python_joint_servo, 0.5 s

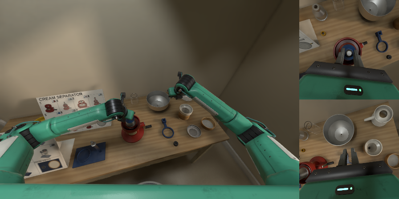R joints 50 32 -51 106 -140 90 43, 657 -155 258, 48 8 -88, 16 -99 0, 13. L joints 52 42 -70 124 -139 85 58, 526 131 208, 42 -13 -90, -28 -96 0, 28. Torso joints 750. Base. Camera 136 1 763, 70 0 -72, 1 -100 0
right.servo_j([0.875, 0.566, -0.882, 1.846, -2.448, 1.575, 0.744])
right.gripper.move(0.013)
left.servo_j([0.908, 0.739, -1.215, 2.163, -2.423, 1.480, 1.005])
left.gripper.move(0.028)
torso.move(0.750)
base.move(0.000, 0.000, 0.000)

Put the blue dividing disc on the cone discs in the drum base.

left.servo_j([0.892, 0.740, -1.223, 2.152, -2.442, 1.462, 1.002])
left.gripper.move(0.016)
